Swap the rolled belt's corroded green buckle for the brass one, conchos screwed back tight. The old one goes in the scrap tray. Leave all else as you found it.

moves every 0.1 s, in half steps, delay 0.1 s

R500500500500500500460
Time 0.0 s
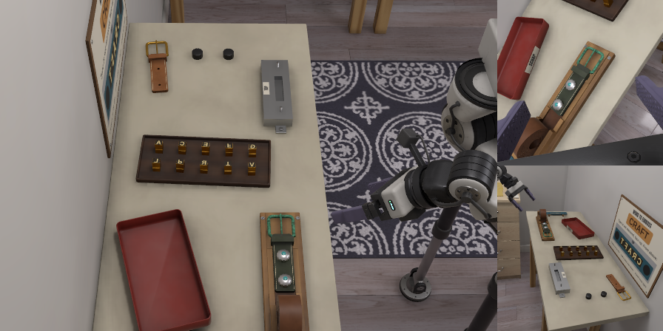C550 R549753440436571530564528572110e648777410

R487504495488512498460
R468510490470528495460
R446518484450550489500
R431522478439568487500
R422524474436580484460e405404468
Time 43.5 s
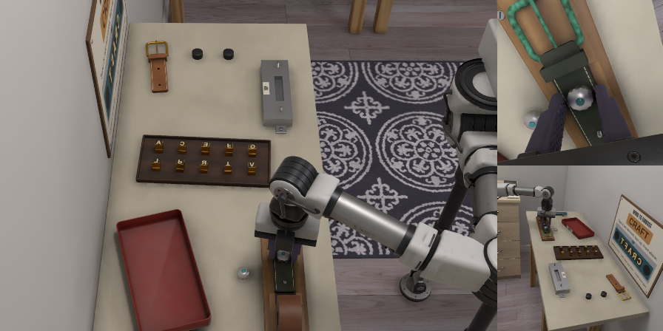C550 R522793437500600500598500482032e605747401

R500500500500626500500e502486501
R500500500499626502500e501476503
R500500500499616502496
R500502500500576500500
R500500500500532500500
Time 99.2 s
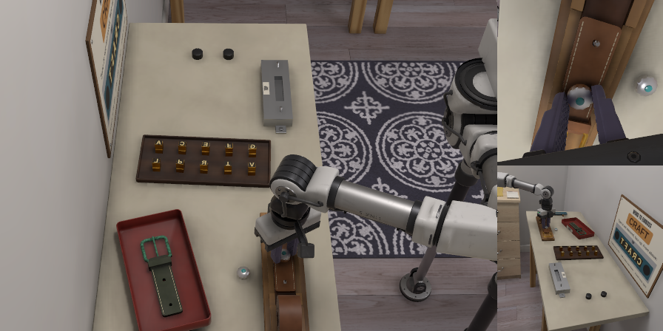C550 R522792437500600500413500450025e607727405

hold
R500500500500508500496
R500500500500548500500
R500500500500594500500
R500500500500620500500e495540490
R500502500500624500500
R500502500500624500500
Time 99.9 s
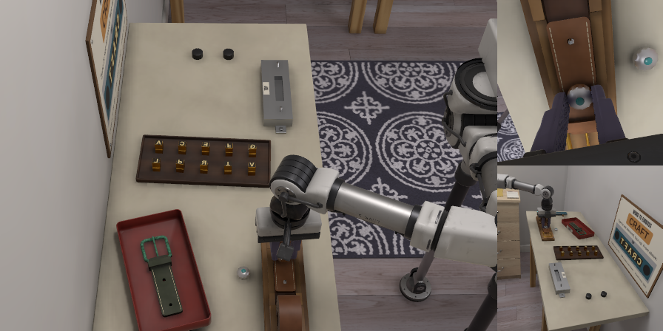C550 R522792437500600500400500501025e607731404

R500502500499624502500
R500502500499626502500
R500502500500626500500
R500502500500624500500
R500502500500624500500
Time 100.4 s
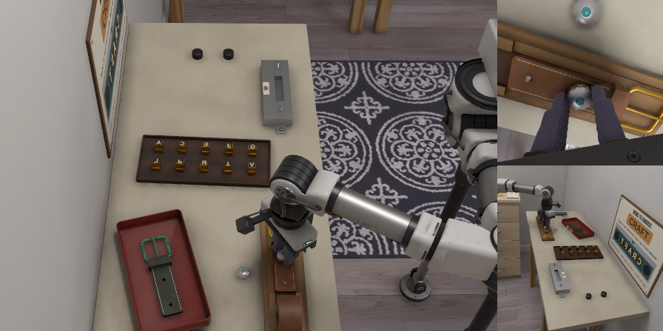C550 R522792437500600500455500589025e606739402

R500502500499626502500
R500502500499626502500
R500502500500626500500
R500502500500624500500e494526498
R499502502500624500500
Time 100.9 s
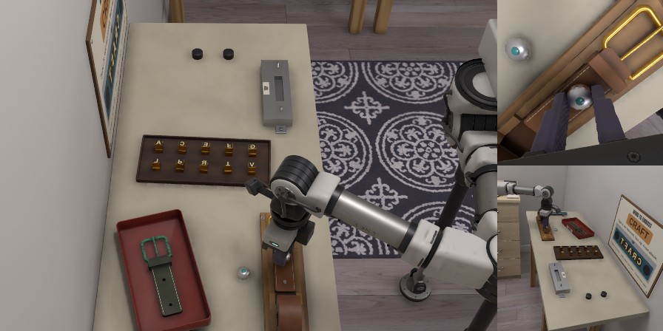C550 R522792436500600500558500581025e605745401

R499502502500626500500e500496500
R499502502500626500500
R500502500500626500500
R500502500500624500500
R500502500499624502500e503510499
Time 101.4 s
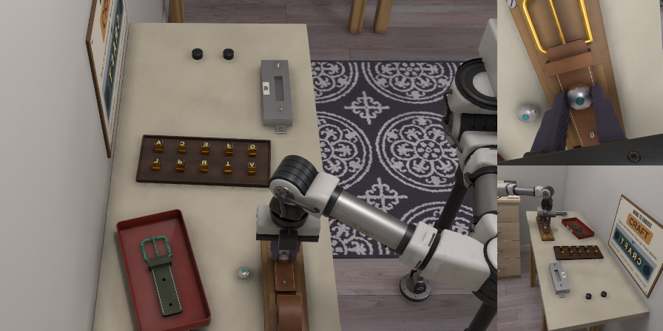C550 R522792437500600500599500486025e604747401

R500502500499626502500e504484501
R500502500500626500500
R502502501500626500500e497498501
R502502501500616500510
R503502499500576500507
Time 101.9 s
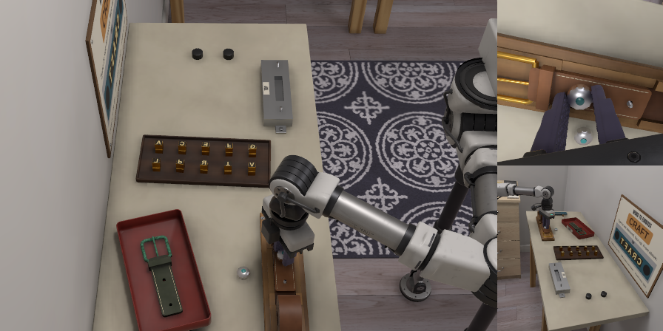C550 R522792437500600500533500406025e605747401

R503502499500532500500
hold
hold
hold
hold
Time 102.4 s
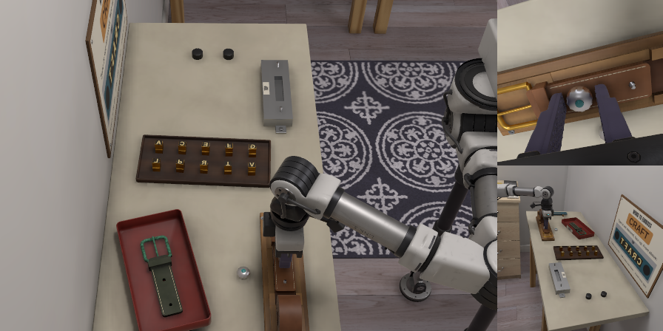C550 R523792437500600500500500400032e605748401

hold
R498500499500452500500
R498500499500402500500
R500500500501376498500
R500500500501376498500
R500500500500376500500
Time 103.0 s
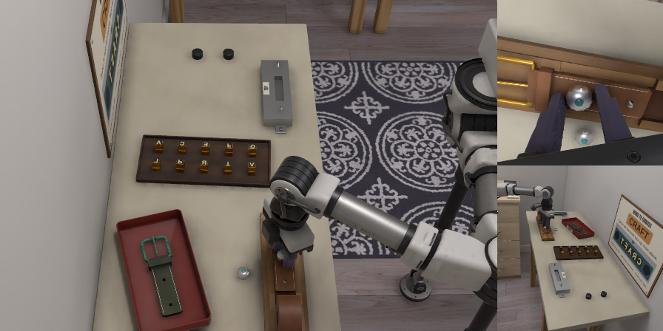C550 R522792436500600500551500414032e605745401

R499500502500376500500
R499498502500374500500
R498500499500374500500
R500500500500376500500
R500500500502376501500
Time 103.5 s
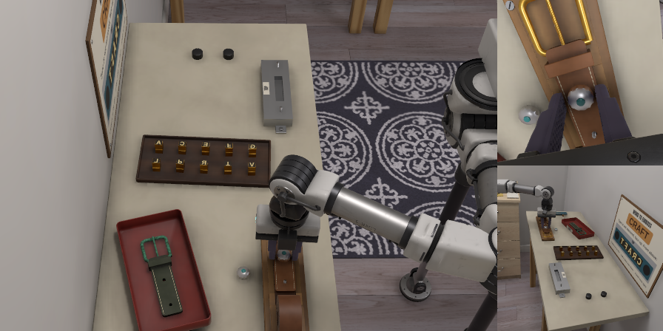C550 R522793437500600499600500505032e606739402

R500498500502376501500
R500500500502374501500
R500500500501374498500
R500500500501374498500
R498500499500376500500
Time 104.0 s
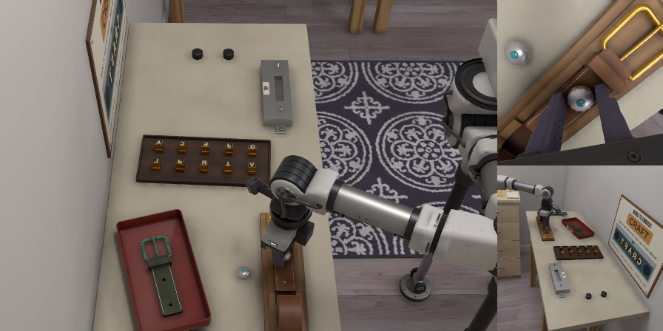C550 R522793437500600500541500591032e607731404

R498498499500376500500
R500500500500376500500e502498501
R500500500500374500500
R500502500502374501500e501506498
R500498500500376500500e501504498
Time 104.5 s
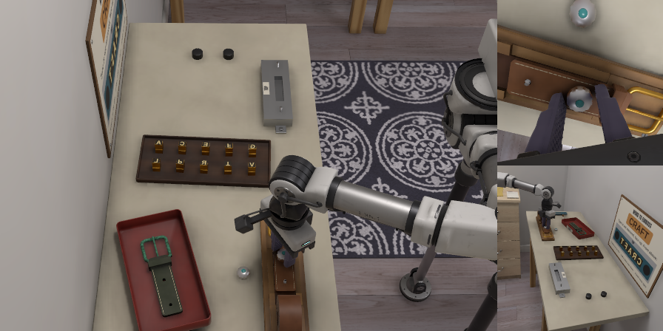C550 R522793437500600500438500579032e607727405

R500500500500376500500
R500500500501376498500e498504499
R500500500501374498500e498502499
R497500501500382500496
R500500500500424500500
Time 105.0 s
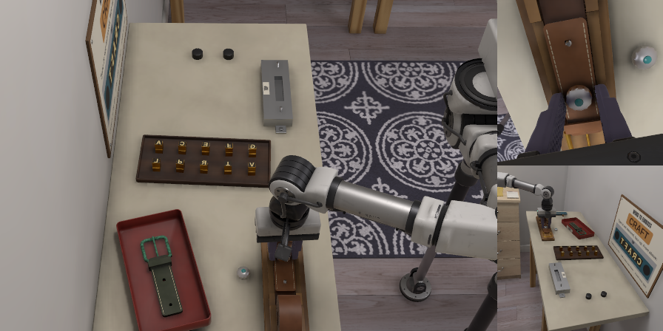C550 R522792437500600500400500493032e607727405

R500498500500468500500
hold
R500500500500500500500
hold
hold
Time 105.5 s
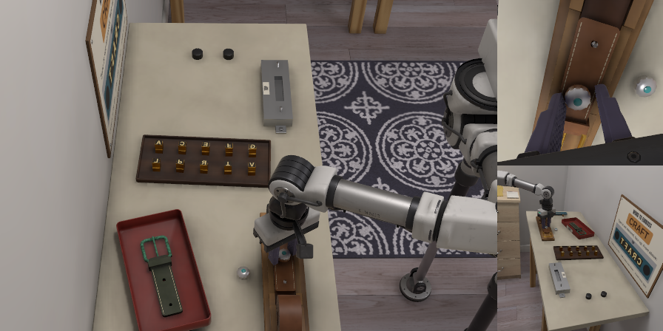C550 R522792436500600500414500450032e607724406

R500500500500500500496
hold
R498500499500500500496
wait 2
R498500499500508500500
R498500499500548500500
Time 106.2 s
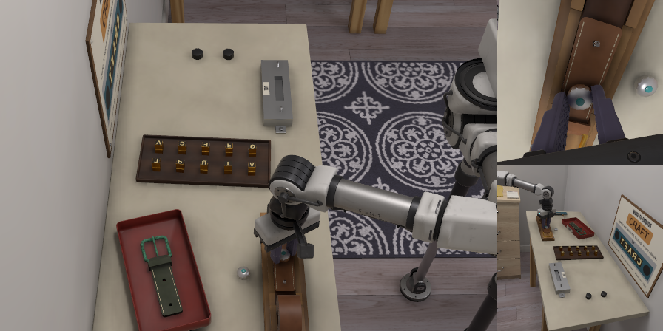C550 R522792437500600500414500450025e607724406

R498502499499594502500
R498502499499620502500
R498502499499626502500e499542487
R498502499500626500500
R498502499500626500500
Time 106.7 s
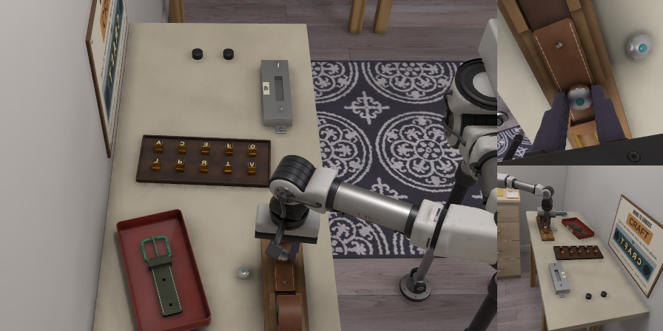C550 R522792437500600500402500522025e607730404

R498502499499626502500
R498502499501626503500
R498502499499626502500
R498502499500626500500
R498502499500626500500
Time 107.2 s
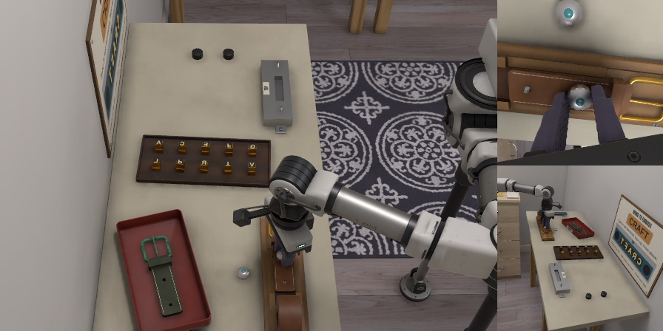C550 R522792437500600500464500593025e606738402

R498502499500626500500e493536495
R500502500501626503500
R499502502501626503500
R499502502499626502500
R499502502500626500500
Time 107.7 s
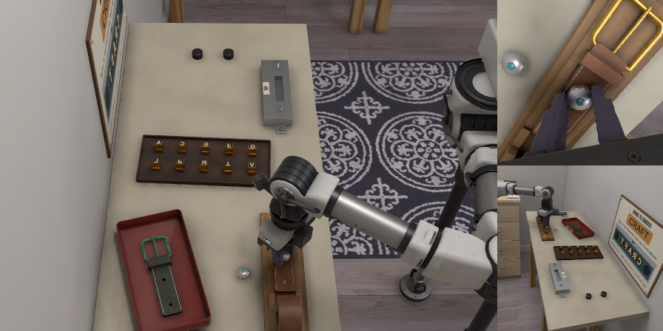C550 R522792436500600500574500567025e605745401

R500502500500626500500
R500502500500626500500e504492500
R500502500500624500500e502486501
R500502500499624502500
R500502500499626502500
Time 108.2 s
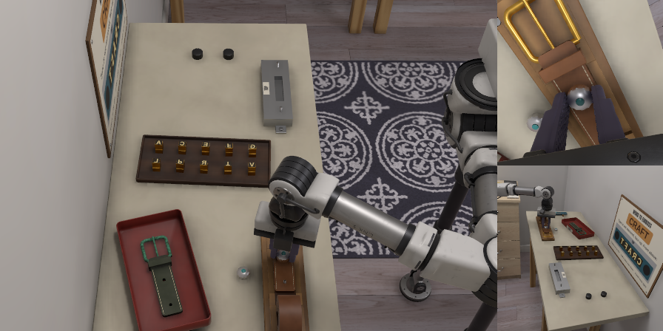C550 R522792437500600500594500465025e605746401

R500502500499626502500
R500502500500626500500e499486502
R500502500500616500510
R500502500500576500507e499488502
R500502500500532500500
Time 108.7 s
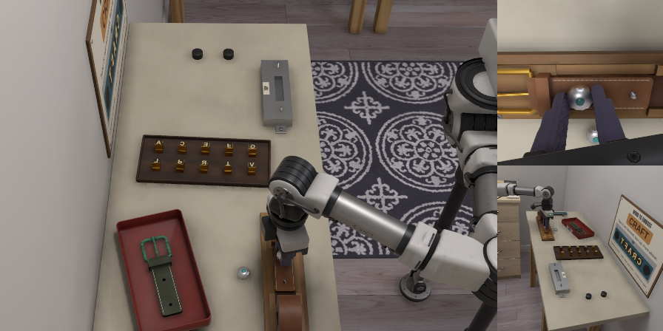C550 R522792437500600500514500401025e605746401

hold
R500500500
hold
hold
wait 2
R500500500500452500500
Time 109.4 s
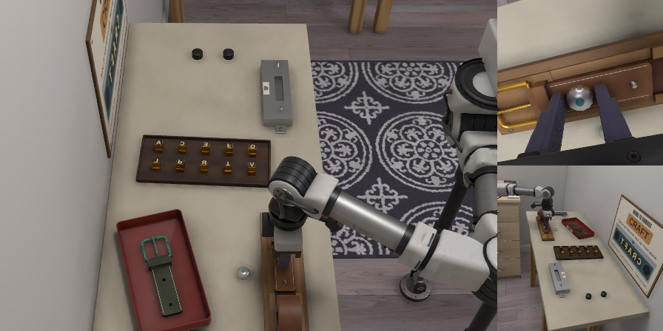C550 R522793437500600500500500400032e604746401

R500500500500404500500
R500500500500376500500
R500500500500376500500
R500498500500376500500
R500500500500374500500
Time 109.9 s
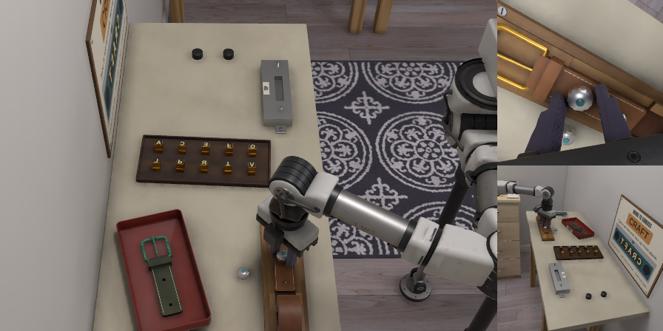C550 R522793437500600500568500427032e605742402

R500500500500374500500
R500500500502376501500
R500498500502376501500
R500500500503374499500
R500500500501374498500
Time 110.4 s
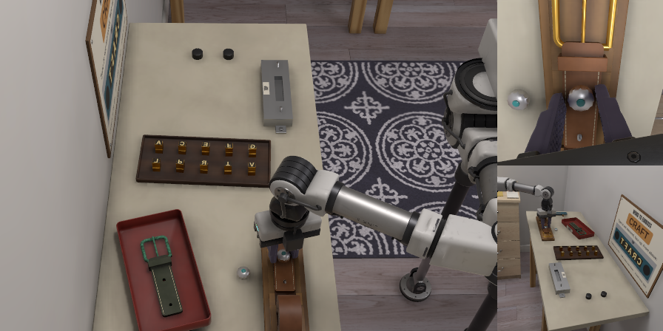C550 R522793437500600500593500537032e606735403

R500500500500376500500
R500500500500376500500
R500498500500376500500
R500500500500374500500e500486504
R500500500500374500500e502498501
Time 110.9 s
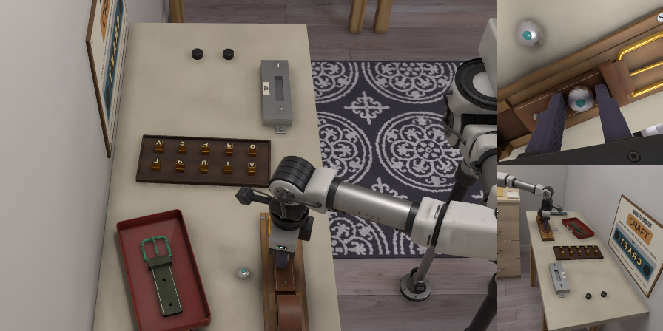C550 R522793436500600500510500599032e607727405

R500500500502374501500
R500500500502376501500e500502500
R500498500500376500500e501504498
R500500500501376498500e498516495
R500500500501374498500e498502499
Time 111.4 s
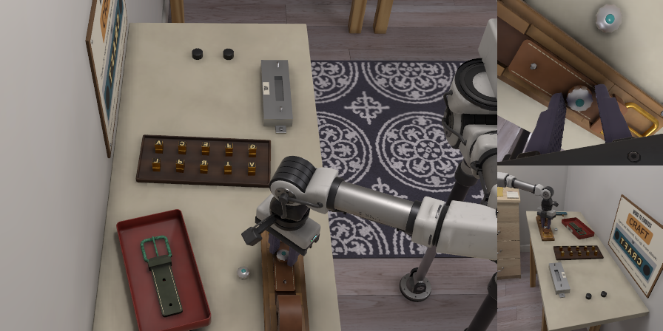C550 R522793437500600500417500555032e607727405

R500500500500374500500
R502500501500376500500e502498501
R500500500500384500496e501504498
R500502500503424499500
R500500500500468500500
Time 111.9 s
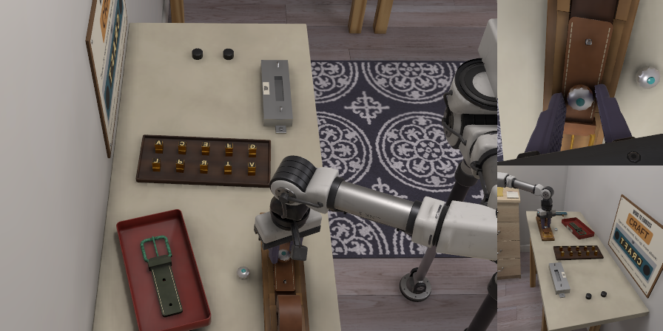C550 R522793437500600500411500455032e607727405

R500500500500494500500
R500500500500500500496
hold
R500500500500500500496
hold
R500500500500508500496
R500500500500548500500
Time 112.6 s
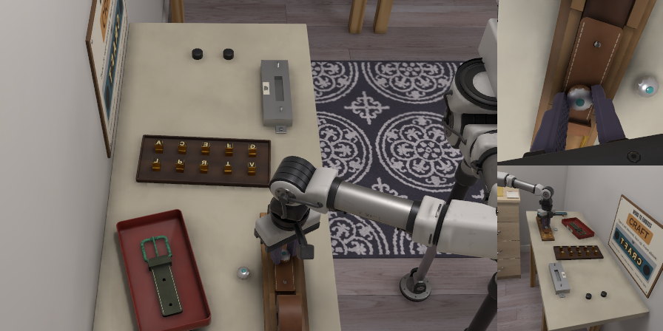C550 R522793437500600500414500450025e607726405

R500500500500594500500
R500500500500620500500
R500500500499624502500
R500500500499624502500
R500500500500624500500e497540490
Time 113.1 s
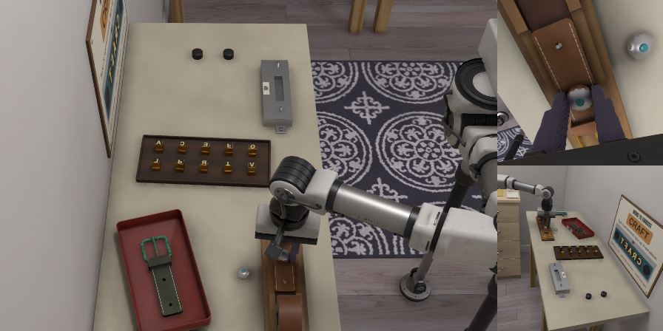C550 R522793437500600500403500522025e607732404

R500500500500626500500
R500502500500626500500
R500502500500626500500
R500502500500624500500
R500502500500624500500
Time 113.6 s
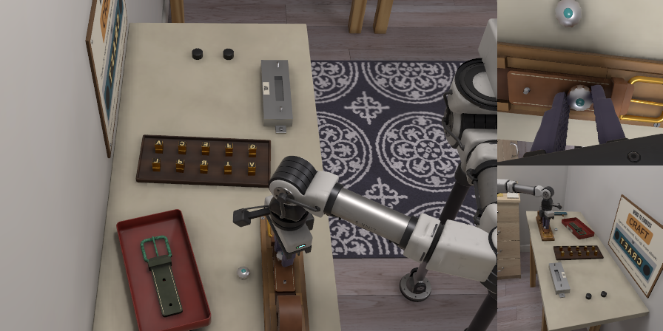C550 R522793436500600500475500597025e606740402

R500502500500626500500
R500502500502626501500
R500502500502624501500
R502502501500624500500
R502502501499626502500
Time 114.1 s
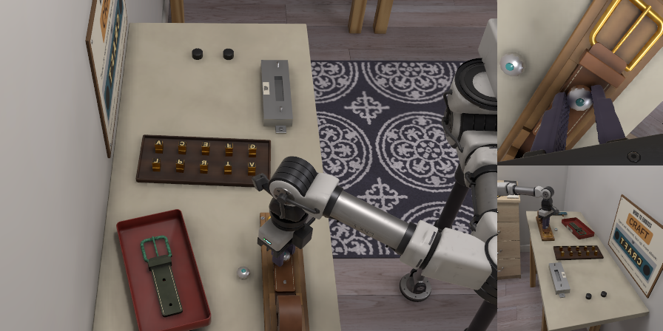C550 R522793436500600500574500567025e605745401

R500502500499626502500e503508499
R500502500500626500500e502490501
R500502500500624500500
R500502500500624500500
R500502500500624500500
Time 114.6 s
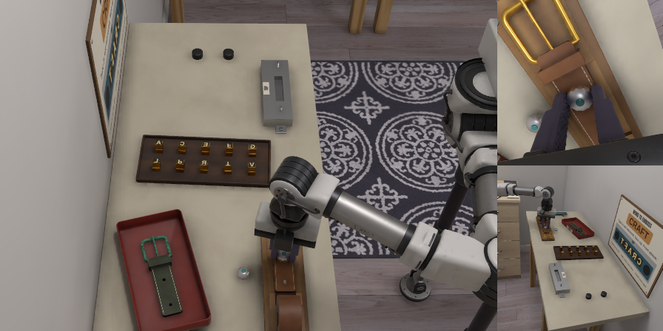C550 R522793436500600500594500465025e605747401

R500502500500626500500e503506499
R500502500500626500500e506484500
R500502500500618500510
R500502500500576500507
R500502500500532500500
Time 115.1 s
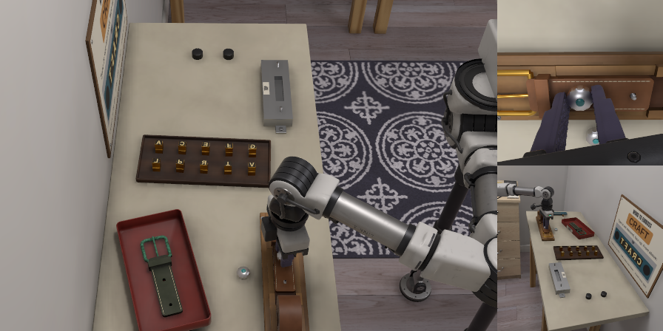C550 R522793437500600500514500401025e605747401

hold
hold
hold
hold
hold
R500500500500452500500
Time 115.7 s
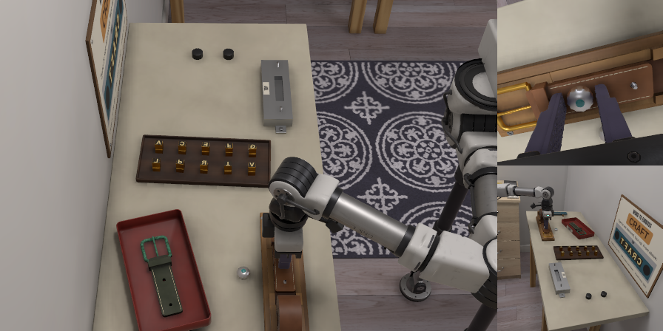C550 R522793437500600500500500400032e605747401

R500500500500402500500
R500498500500376500500
R500498500500376500500
R500500500500376500500
R500500500500374500500
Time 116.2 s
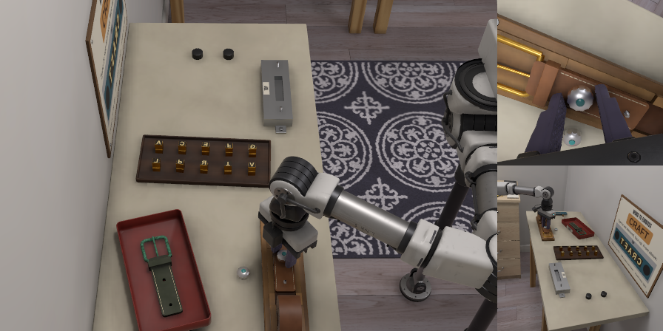C550 R522793437500600500568500427032e605743402

R500500500502374501500
R500500500502376501500
R500500500502376501500
R500498500501376498500
R500498500501374498500
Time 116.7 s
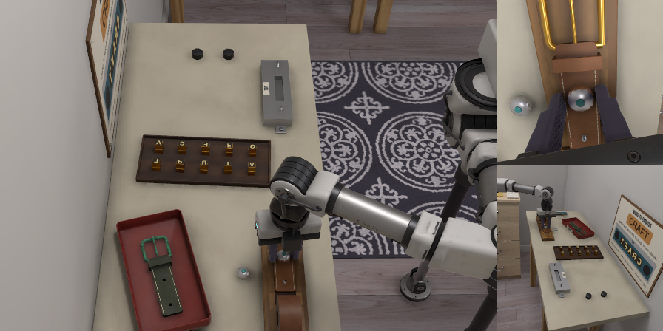C550 R522793436500600500596500526032e606737403

R499498502500374500500
R500500500500374500500
R500500500500376500500
R500500500500376500500
R500500500500376500500e501490503
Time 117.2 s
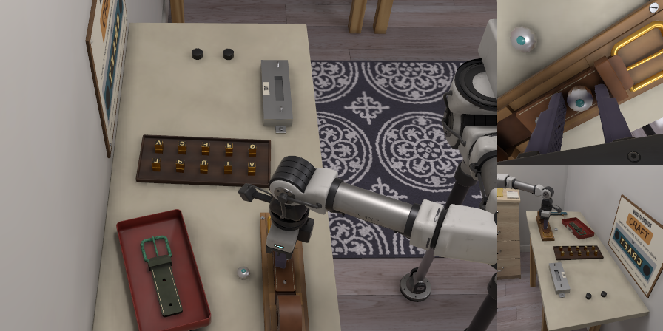C550 R522793436500600500521500598032e607728405

R500500500502374501500
R500500500502374501500e501510496
R500498500500376500500e501506498
R500500500501376498500
R500500500501376498500e498502499
